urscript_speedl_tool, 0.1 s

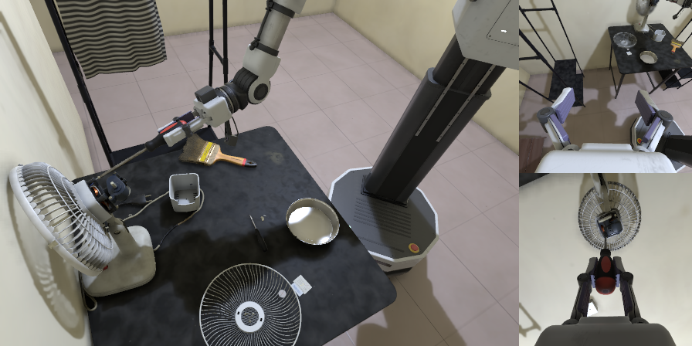R -142 479 487, -77 21 -61, 52 -35 -78, 25. L 844 339 278, -81 51 -28, -31 2 95, 96. Camera 1533, 8 77 64, 100 -10 0

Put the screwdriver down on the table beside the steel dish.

speedl(in_tool([-0.006, -0.002, -0.057, 0.00, 0.00, 0.00]), a=5) # right
rq_move(253) # right
speedl(in_tool([0.003, 0.001, 0.005, 0.00, 0.00, 0.00]), a=5) # left
rq_move(0) # left
